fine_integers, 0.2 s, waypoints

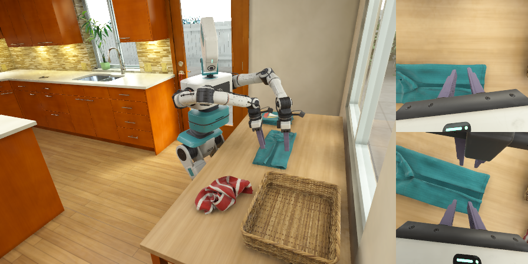R 477 -16 870, 22 12 -97, 46 -89 0, 33. L 595 41 870, 11 5 -99, 46 -89 0, 33. Base. Camera 1141 -1118 1558, -67 61 -42, 70 71 -8
47705,-1573,87018,-29705,-7261,-3812,3349,59512,4139,87036,-30203,-7436,-1817,3348,0,0,0

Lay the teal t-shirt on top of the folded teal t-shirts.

47791,-3913,86418,-29907,-6622,-3838,3349,59653,1063,86432,-30354,-6777,-2129,3348,6,1,-3
